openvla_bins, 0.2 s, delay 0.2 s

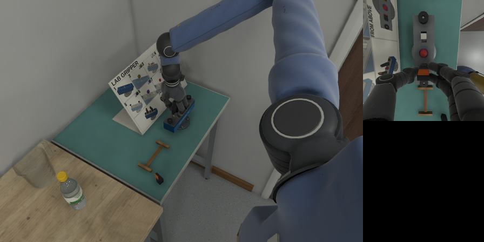R -31 -53 1276, 3 57 82, 83 45 -35, 17, tips 0 -19 176, 15 19 178, -15 21 178. Base. Camera 1071, 0 -65 -76

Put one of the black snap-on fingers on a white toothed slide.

128 132 131 128 128 128 4 128 128 128 128 128 128 128 128 128 128 128 128
